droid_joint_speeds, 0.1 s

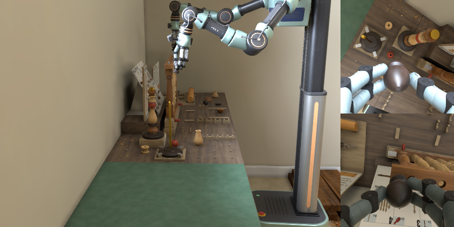R joints 62 6 45 4 -104 -110, 689 -295 442, 4 1 -100, -26 96 0, 26, tips 0 -22 145, 12 21 146, -12 22 146. L joints 32 28 87 31 -104 120, 597 395 415, 25 -6 -97, 48 -86 18, 26, tips 0 23 144, 12 -21 146, -12 -20 146. Torso joints 933. Base. Camera 402 2225 681, 12 -96 -26, -99 -12 -1

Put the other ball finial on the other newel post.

[0.19, -0.13, -0.40, -0.08, 0.11, -0.08, 0.91, 0.000, 0.000, 0.000, 0.000, 0.000, 0.000, 0.000, 0.000, 0.000, 0.30, -0.63, -0.12, -0.63, -0.09, 0.36, 0.91, 0.000, 0.000, 0.000, 0.000, 0.000, 0.000, 0.000, 0.000, 0.000, 0.000, 0.000, 0.000, 0.00]
